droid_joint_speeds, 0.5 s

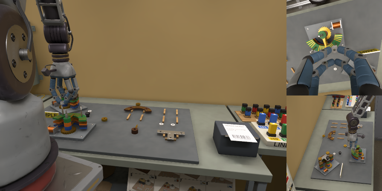R joints -33 33 117 0 30 -61, 641 262 133, 0 -1 -100, -8 100 -1, 12, tips 18 -13 146, 18 15 147, -18 7 144, -18 -6 143. Torso joints 498. Base. Camera 84 -312 388, 87 38 -31, 40 -92 1

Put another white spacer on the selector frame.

[-0.02, 0.01, -0.02, -0.02, 0.01, 0.02, 1.00, 0.000, 0.000, 0.000, 0.000, 0.000, 0.000, 0.000, 0.000, 0.000, 0.000, 0.000, 0.000, 0.000, 0.000, 0.000, 0.000]
